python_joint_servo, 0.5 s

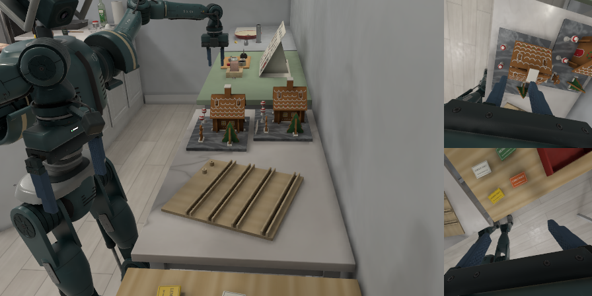R joints 122 69 -99 104 -74 107 -144, 401 -359 385, 0 0 -100, 0 -100 0, 110. L joints 39 117 -56 73 -66 83 67, 199 715 305, 0 0 -100, 96 28 0, 42. Torso joints 479. Base. Camera 842 -761 722, -35 82 -46, 93 38 -4
right.servo_j([2.126, 1.210, -1.731, 1.817, -1.289, 1.871, -2.508])
right.gripper.move(0.110)
left.servo_j([0.672, 2.046, -0.985, 1.270, -1.144, 1.452, 1.171])
left.gripper.move(0.042)
torso.move(0.479)
base.move(0.000, 0.000, 0.000)

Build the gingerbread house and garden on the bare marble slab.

finish()
